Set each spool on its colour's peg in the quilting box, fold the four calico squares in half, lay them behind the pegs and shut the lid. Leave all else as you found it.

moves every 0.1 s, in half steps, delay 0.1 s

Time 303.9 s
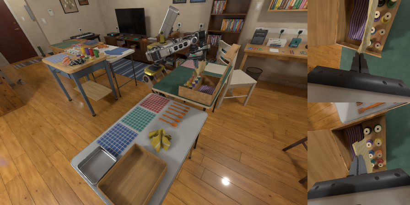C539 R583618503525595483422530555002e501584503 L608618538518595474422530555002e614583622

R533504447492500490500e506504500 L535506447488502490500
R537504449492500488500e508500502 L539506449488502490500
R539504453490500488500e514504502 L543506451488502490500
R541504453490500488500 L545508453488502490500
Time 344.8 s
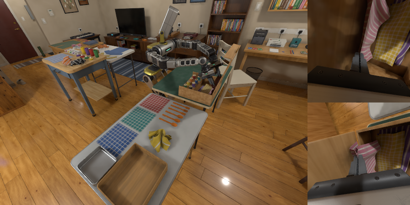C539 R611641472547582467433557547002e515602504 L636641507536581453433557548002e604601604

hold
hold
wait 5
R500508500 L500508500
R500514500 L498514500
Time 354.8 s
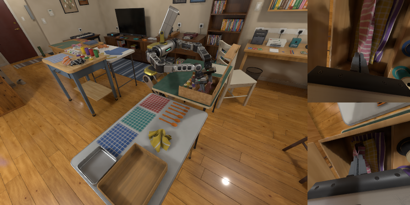C539 R598661482532592477426540554002e508609501 L623660515521590463427540555002e609608608

R490508508506500506500 L490508508506500506500
R490508504506498508500 L490508508506500506500
R494506504506498508500 L490510508506498508500
R494508506504498506500 L490510508506498508500
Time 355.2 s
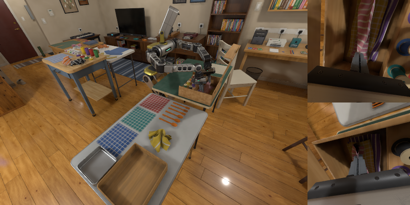C539 R596663483528594480424534555002e508609501 L621661517517593467424534556002e608609608

R494506506504498506500 L490510506506498506500
R492508506504498508500 L490508506504498506500
R492506506506500508500 L490508508506498506500
R492506506506500506500 L490508508506498506500
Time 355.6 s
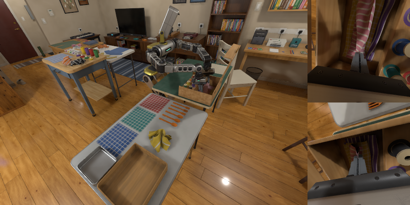C539 R594664484523596484422528555002e510609502 L619663518513595470422528556002e608610607

R492506504506498506500 L488508506506498506500
R492508504504498506500 L490508508506498506500
R494508504504498506500 L490508508504498506500
R494508504504498506500 L490508508504498506500
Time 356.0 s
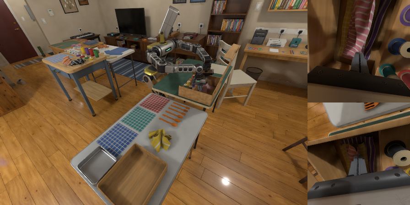C539 R592665485519597487420523555002e511609502 L616665520509596475420522556002e607611606

R494506504504500506500 L492508506504498504500
R498502504502500504500
L500502502502500502500
hold
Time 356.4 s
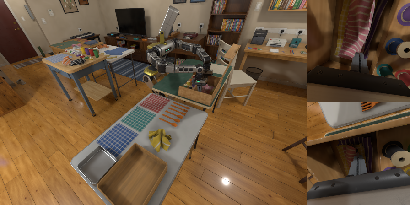C539 R592666486515598490419519555002e512610503 L615666521507597477419519555002e607611606

L500500500
R500500500500500500520 L498500498500500500520
L500500500
hold
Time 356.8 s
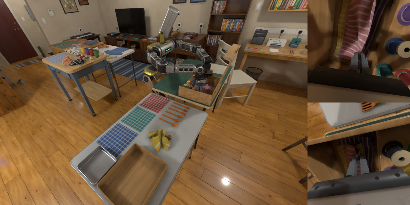C539 R592666486515598489419519555010e512610503 L615666521506597477419518556007e606611606

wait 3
R498500500 L498498500
R494494504 L494494504
R488490506 L490490508e510486510
R488484508 L488486508
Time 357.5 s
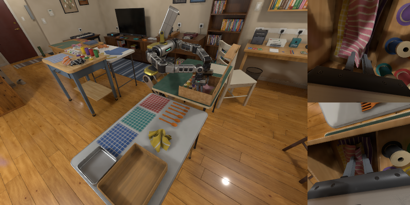C539 R591666486515598489419519555022e511610502 L615666521506597477419518556022e607611606

R490482508 L490482506500500498500
R494472506 L494472504
R498462502500500498500 L498460502502500498500
R500452500 L500452502502500496500
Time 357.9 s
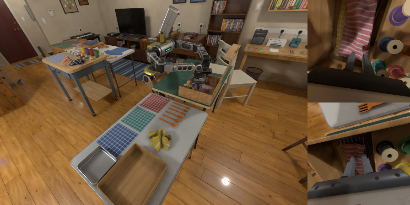C539 R589662488515598489419519555022e509608501 L613662523507597477419519556022e608608608

R502448500498500498500 L504448502502500496500
R510444500 L514444504502500494500
R516444500 L524444504502500492500
R522444498500502500500 L532444506500500490500
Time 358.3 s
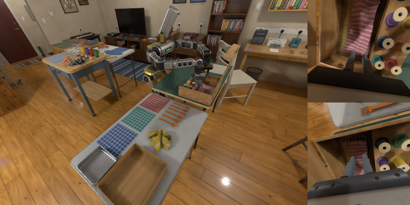C539 R590651488517598488419521555022e509603502 L614651523510597478420521556022e608602607

R526446498 L536446509500500490500
R522456498 L532454508500500492500
R516468498 L524468504500500494500
R508484498 L514484502
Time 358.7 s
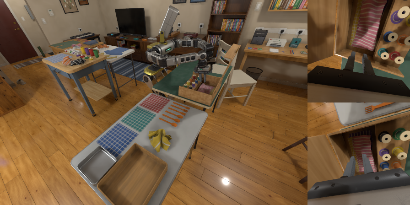C539 R594640488517598488420521556022e515598504 L621640525517596479421526556022e608596608

R504494500
hold
hold
R496500510502502502540 L508502516502500502540
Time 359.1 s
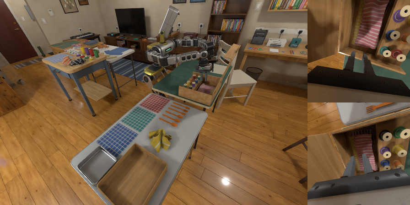C539 R596638487517598488420521556022e516597505 L622638525518596479422527556022e608595608

R492500522502502502540e492492498 L515504536504500502540e526496530
R487498534502502504540 L523506556506500504536e537496547
R485498544504502504517 L527506568508502506500e541502557
R483500552504504506500 L533510581508502510500e545506565
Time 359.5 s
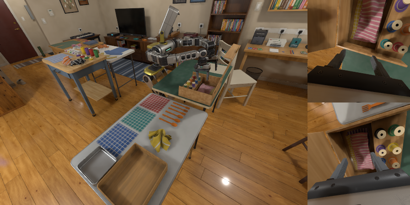C539 R594637493515598489420518557078e515596505 L626638534516597482421524557078e612595614

R481500556504504506500 L537510589510502510500e543508573
R479498560506504506500 L539512593510502510500e539510571
R479500560506504506500 L537516593512502508500e531508570
R481502556504502508500 L537522591510500508500
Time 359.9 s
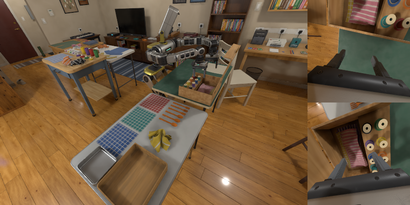C539 R590637503511599492421514560078e513595504 L633640550510599487421516559078e622597629

R483502552504500506500 L535524591508500506500
R483502550504500504500 L535528589506500504500
R481504550504500504500 L533534587506500504500
R483506548504500506500 L533536587506500504500
